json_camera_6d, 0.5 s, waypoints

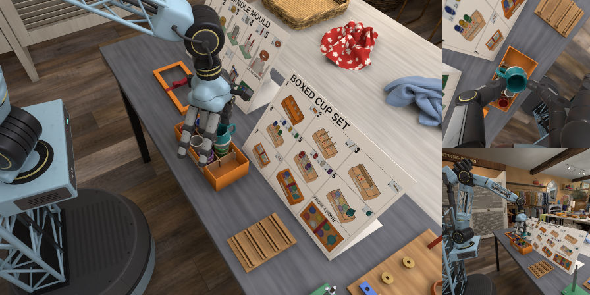R -7 -53 881, 11 65 75, -49 69 -53, 38, tips 0 -31 176, 30 126 155, 0 31 179, -30 126 155. Base. Camera 863, 0 -61 -80
{"arm": {"position": [-0.007, -0.053, 0.881], "rotation": [0.863, 0.309, -0.400, -0.493, 0.691, -0.529], "gripper": 0.038, "thumb": [0.000, -0.031, 0.176], "index": [0.030, 0.126, 0.155], "middle": [0.000, 0.031, 0.179], "ring": [-0.030, 0.126, 0.155]}, "base": [0.000, 0.000, 0.000]}

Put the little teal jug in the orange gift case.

{"arm": {"position": [0.013, -0.007, 0.903], "rotation": [0.873, 0.385, -0.300, -0.487, 0.641, -0.594], "gripper": 0.023, "thumb": [0.000, -0.022, 0.174], "index": [0.030, 0.127, 0.156], "middle": [0.000, 0.016, 0.175], "ring": [-0.030, 0.126, 0.156]}, "base": [0.000, 0.000, 0.000]}
